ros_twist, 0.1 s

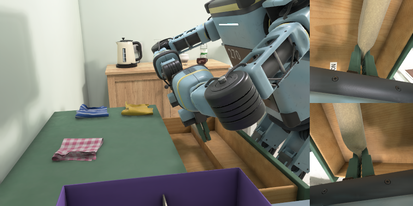R 269 -104 783, -33 -1 -94, 94 0 -33, 4. L 269 114 782, -33 0 -94, -94 -1 33, 5. Base. Camera 526 922 1153, -10 -95 -28, -99 12 -4

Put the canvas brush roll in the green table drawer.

right_twist: {linear: {x: -0.147, y: -0.005, z: -0.076}, angular: {x: 0.00, y: 0.08, z: -0.01}}
right_gripper: {position: 0.005}
left_twist: {linear: {x: -0.146, y: -0.001, z: -0.078}, angular: {x: 0.00, y: 0.08, z: 0.00}}
left_gripper: {position: 0.005}
cmd_vel: {linear: {x: 0.000, y: 0.000}, angular: {z: 0.00}}
